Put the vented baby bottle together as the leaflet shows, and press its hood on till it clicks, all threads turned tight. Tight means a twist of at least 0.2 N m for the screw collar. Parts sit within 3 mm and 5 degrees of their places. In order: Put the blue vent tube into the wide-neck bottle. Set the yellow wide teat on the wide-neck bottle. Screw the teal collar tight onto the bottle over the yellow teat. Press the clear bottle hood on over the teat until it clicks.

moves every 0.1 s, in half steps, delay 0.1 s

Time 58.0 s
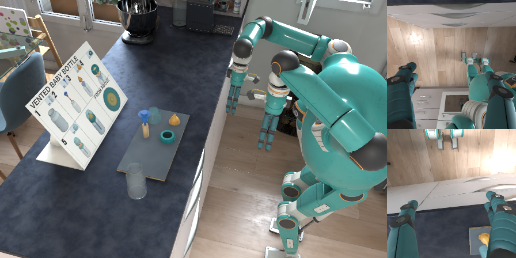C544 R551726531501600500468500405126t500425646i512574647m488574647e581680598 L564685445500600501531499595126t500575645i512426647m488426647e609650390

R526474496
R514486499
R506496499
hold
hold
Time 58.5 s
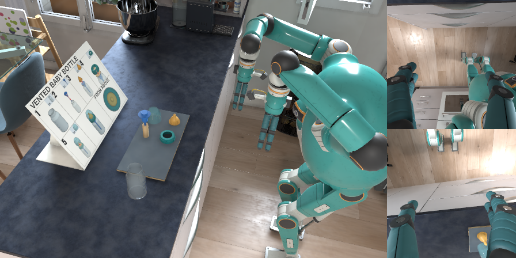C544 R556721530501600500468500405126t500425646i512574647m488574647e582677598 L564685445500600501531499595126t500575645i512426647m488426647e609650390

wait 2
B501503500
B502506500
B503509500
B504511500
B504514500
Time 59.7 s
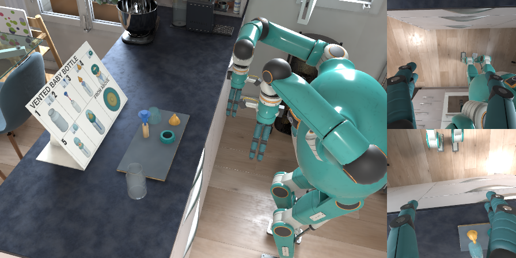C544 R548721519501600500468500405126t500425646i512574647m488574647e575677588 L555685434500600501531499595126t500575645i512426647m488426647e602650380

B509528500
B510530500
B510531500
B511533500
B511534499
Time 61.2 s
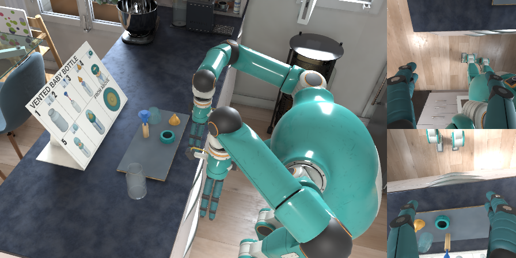C544 R512721470501600500468500405126t500425646i512574647m488574647e539677540 L519685385500600501531499595126t500575645i512426647m488426647e565650331

B512537500
B512536500
B511535500
B511535500
B511533499
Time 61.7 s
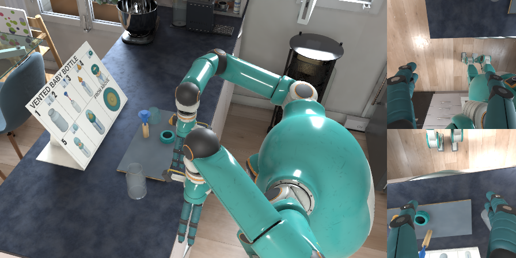C544 R499721453501600500468500405126t500425646i512574647m488574647e527677523 L506685368500600501531499595126t500575645i512426647m488426647e552650314

B510531499
B509529500
B509528500
B508526500
B508524500
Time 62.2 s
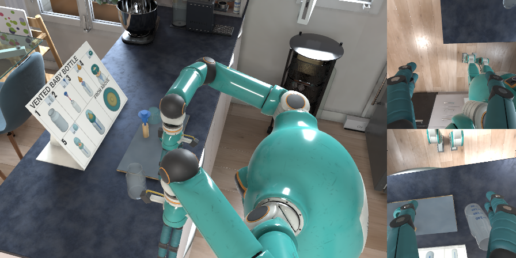C544 R489721439501600500467500405126t500425646i512574647m488574647e516677508 L496685354500600501532499595126t500575645i512426647m488426647e542650300

B507521500
B506518499
B505516499
B505514500
B504511500
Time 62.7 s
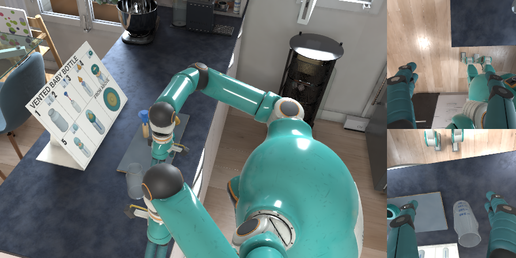C544 R482721430501600500467500406126t500425646i512574647m488574647e509677499 L489685345500600501532499595126t500575645i512426647m488426647e534650290

B503508500
B501506500
hold
hold
hold
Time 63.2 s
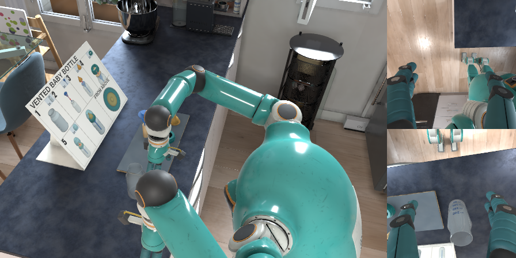C544 R480721427501600500467500406126t500425646i512574647m488574647e507677495 L487685342500600501532499595126t500575645i512426647m488426647e532650287

hold
hold
hold
R497484513t500505500i500495500m500495500e509480510 L489508497498490492500t500495500i500505500m500505500
R493468531t500512500i500488500m500488500e520460522 L474516496497482486500t500488500i500512500m500512500
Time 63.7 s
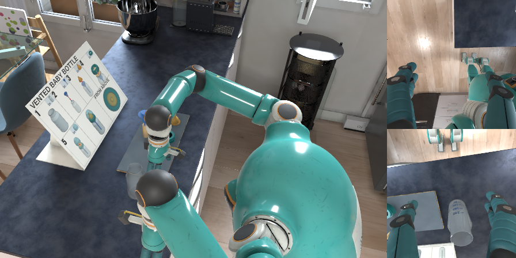C544 R480721427501600500467500405126t500425646i512574647m488574647e507677496 L487685342500600501531499595126t500575645i512426647m488426647e532650287

R489460538e520464524 L467522510496476483500t500488500i500512500m500512500e453490518
R489458538t500510499i500490499m500490499 L469526526497474480500t500490500i500511500m500511500e447484529
R489460540t500507499i500489499m500489499e519476520 L469530534497472478500t500493500i500511500m500511500e457472542
R488454544t500506500i500489500m500489500e526462522 L469532541498468476500t500494500i500504500m500504500
R486446551t500506500i500488500m500488500e529458524 L467534549500464473500t500495500i500504500m500504500
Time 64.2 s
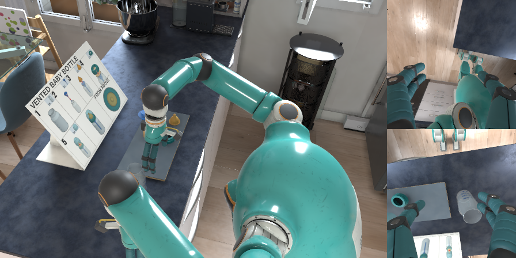C544 R477709438501600500467500405098t500441645i512556646m488556646e512669501 L479692348520598499507500600099t500560646i512444647m488444647e521645294

R483444558t500506500i500487500m500487500e532458523 L462540557503462470500t500502500i500501500m500501500
R483440564t500507500i500488500m500488500e538452521 L460544563506456468500t500495501i500510500m500510500e433490564
R480434569t500508500i500495500m500495500e542448519 L459546568510452465500t500499500i500502500m500502500e422520542
R479440573t500509500i500495500m500495500e539454515 L461550569514450464500t500495500i500503500m500503500e421546523
R478438578t500509500e536462512 L462548571516448465500t500499499i500497500m500497500e431556511
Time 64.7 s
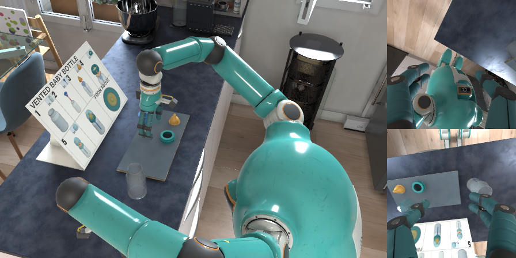C544 R473693456501600500467500406074t500450646i512542647m488542647e522656507 L469703366547587517467500594088t500555646i512449647m488449647e504640313

R479444581t500509500e531468509 L464548573521448466500e441562502
R477452584t500503500i500495500m500495500e528470505 L465548575523450470500e454564491
R476464586i500499500m500499500e524476504 L468548572526450473500e465556490
R474482589500500502500t500504500i500497500m500497500e515492509 L470546571529448474500e477544489
R474512589t500513498i500492499m500492499e507512519 L475548576534448477500
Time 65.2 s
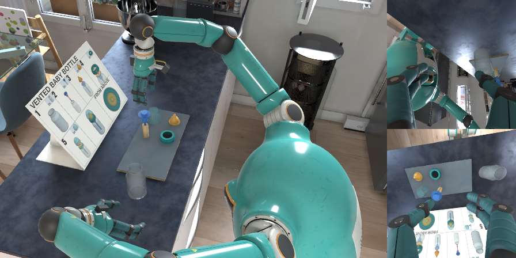C544 R466680479501600499467500405062t500458645i512537647m488537647e530647509 L460716388553563556427500569090t500554646i512447647m488447647e489655315

R476544580t500502500i500501500m500501500e503526528 L478548578535450481500
R483570556t500499500e504534534 L481544573531454484500
R490588535e509538537 L486540567526462489500
R495594520e506538532 L494532551517478494500
R497582511e502532524 L500520535508490498500
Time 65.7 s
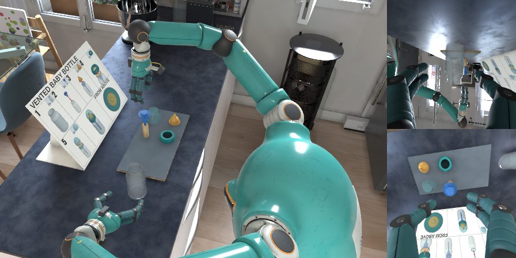C544 R462697496500600500467500405059t500462645i512537646m488537646e532654517 L454728409533536587406501535090t500554646i512447647m488447647e483666314

R499562504e500524516 L502508516
R500540500e502512510
R500520500
hold
L500500500
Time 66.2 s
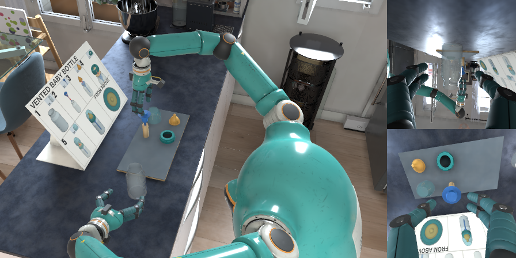C544 R462709497500600500467500405059t500461645i512538646m488538646e532659521 L455730412531534589405500532090t500554646i512447647m488447647e482668316

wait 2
R502514500
R502530500
R502536500
R500534500
R500528500
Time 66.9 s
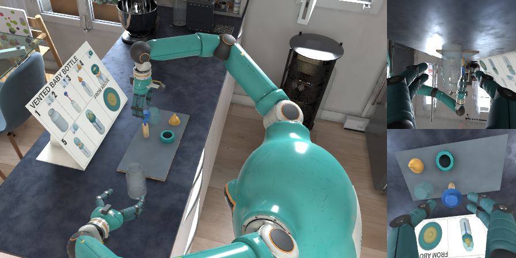C544 R462714496500600500467500405059t500461645i512538646m488538646e533662522 L455730412531535589405500533090t500554646i512447647m488447647e482668316

R500518500
R500510500
hold
hold
hold
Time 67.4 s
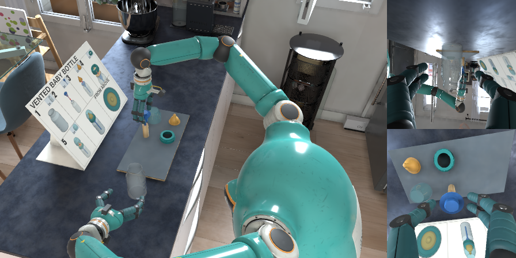C544 R462718496500600500467500405059t500461645i512538646m488538646e532664523 L455730412531535589405500533090t500554646i512447647m488447647e482668316

Rt500508500i500492500m500492500
Rt500502500i500498500m500498500
Rt500504500i500497500m500497500
Rt500505500i500495500m500495500
Rt500505500i500495500m500495500
Rt500505500i500495500m500495500
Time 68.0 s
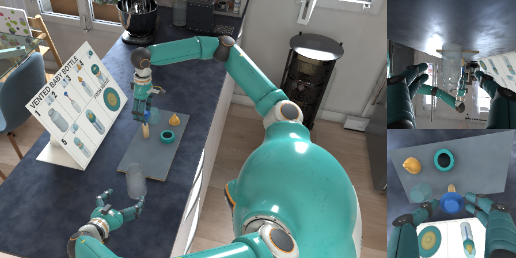C544 R462718496500600500467500405048t500467645i512532647m488532647e532664523 L455730412531535589405500533090t500554646i512447647m488447647e482668316

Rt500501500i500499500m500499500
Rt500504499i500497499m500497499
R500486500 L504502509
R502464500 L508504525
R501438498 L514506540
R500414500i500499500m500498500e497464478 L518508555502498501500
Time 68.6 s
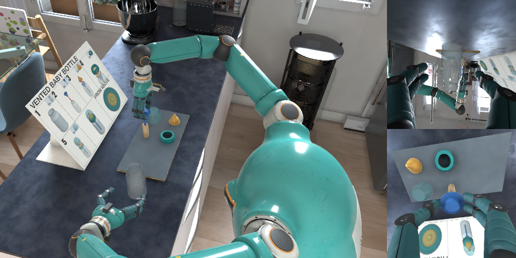C544 R462715496500600500467500405041t500471645i512529646m488529646e533662523 L456730414531534589405500532090t500554646i512447647m488447647e481668317

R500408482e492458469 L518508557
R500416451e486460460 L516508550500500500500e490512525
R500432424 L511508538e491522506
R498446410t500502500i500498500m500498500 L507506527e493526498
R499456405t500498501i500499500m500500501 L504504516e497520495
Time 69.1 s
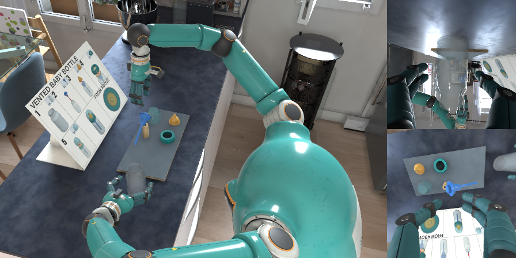C544 R462692487500600500467500405038t500473645i512528646m488528646e530652514 L460732428530534589405500532090t500554646i512447647m488447647e478672323

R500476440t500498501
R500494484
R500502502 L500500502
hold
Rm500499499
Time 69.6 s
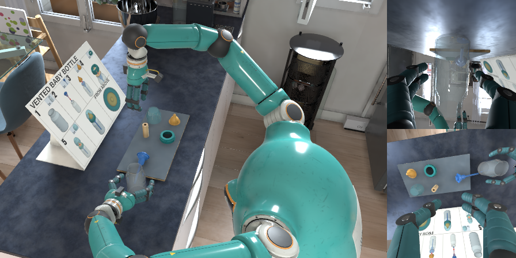C544 R462686474500600500467500406039t500472645i512527646m488528647e526648506 L461733430530534589405500532090t500554646i512447647m488447647e477674322

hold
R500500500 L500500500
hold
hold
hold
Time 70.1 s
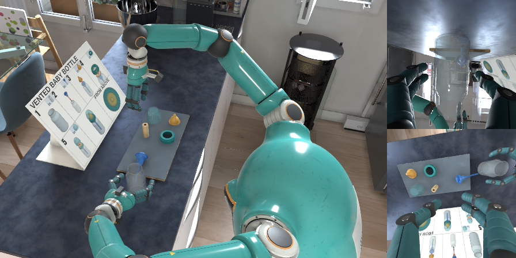C544 R462686474500600500467500405038t500472645i512527646m488527646e526648507 L461733430530534589405500532090t500554646i512447647m488447647e477674322

R500512498494514501500t500498500i500502500m500502500
R499528494488530503500t500490500i500511500m500511500
R498542490482544502500t500489500i500512500m500512500
R499548486478552503500
R501554485473558500500t500495500e523524542
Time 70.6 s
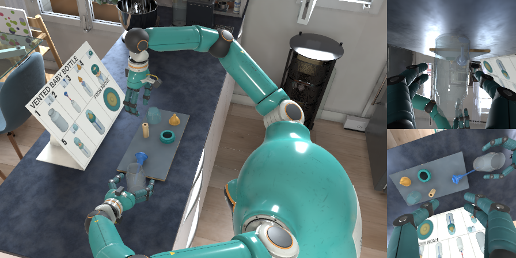C544 R461692472498600492449492414053t500465646i512534646m488534646e528651511 L461733430530534589405500532090t500554646i512447647m488447647e477674322

R500552484471560499500e524522539
R500552484470560497500e523520536
R500554484469558493500
R500554484469558489500
R500556484468558487500
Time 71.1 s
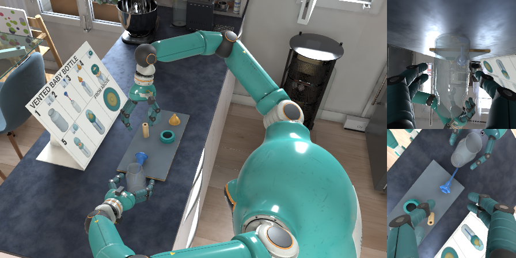C544 R461707467489595471412477459062t500460646i512539646m488539646e533658521 L461733430530534589405500532090t500554646i512447647m488447647e477674322

R502558485467556483500
R503558489467552483500
R501560494469548483500e516530525
R501562496473540484500e513528519
R502556500483524490500e505526513
